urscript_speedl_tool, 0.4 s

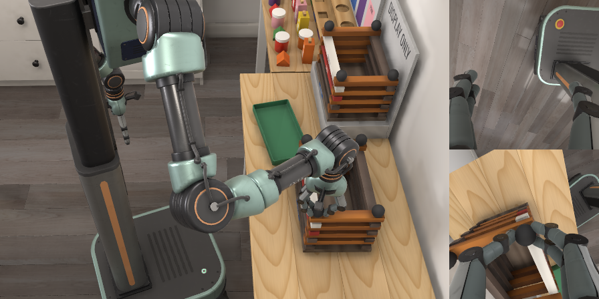R 233 1064 697, 0 100 0, -95 0 30, 19, tips 0 -18 145, 12 17 146, -12 18 146. L -348 1367 1242, 0 100 0, 36 0 -93, 126, tips 0 75 145, 12 -74 147, -12 -74 147. Base. Camera 2044, 1 77 64, 100 -1 0

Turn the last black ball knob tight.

speedl(in_tool([0.003, 0.002, 0.000, 0.01, 0.01, 2.12]), a=5) # right
rq_move(247) # right
set_thumb([0.000, 0.000, 0.000]) # right
set_index([0.000, 0.000, 0.000]) # right
set_middle([0.000, 0.000, 0.000]) # right
speedl(in_tool([0.000, 0.000, 0.000, 0.00, 0.00, 0.00]), a=5) # left
rq_move(0) # left
set_thumb([0.000, 0.000, 0.000]) # left
set_index([0.000, 0.000, 0.000]) # left
set_middle([0.000, 0.000, 0.000]) # left
set_base([0.000, 0.000, 0.000])
